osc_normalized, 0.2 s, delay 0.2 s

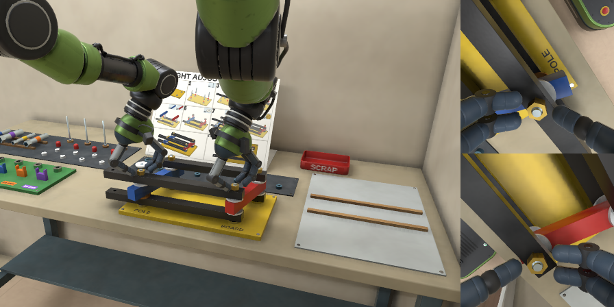R 551 -115 96, 6 -5 -100, 84 -54 8, 28, tips 0 -23 129, 12 22 130, -12 22 130. L 550 125 95, 5 -5 -100, -75 66 -7, 28, tips 0 23 130, 12 -22 130, -12 -22 131. Base. Camera -201 -324 496, 89 26 -38, 29 -96 2

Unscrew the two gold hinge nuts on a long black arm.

[-0.004, 0.001, 0.002, -0.011, 0.002, -0.572, 0.56, 0.000, 0.000, 0.000, 0.000, 0.000, 0.000, 0.000, 0.000, 0.000, -0.002, -0.004, 0.003, 0.003, -0.004, -0.572, 0.56, 0.000, 0.000, 0.000, 0.000, 0.000, 0.000, 0.000, 0.000, 0.000, -0.002, 0.000, 0.000]
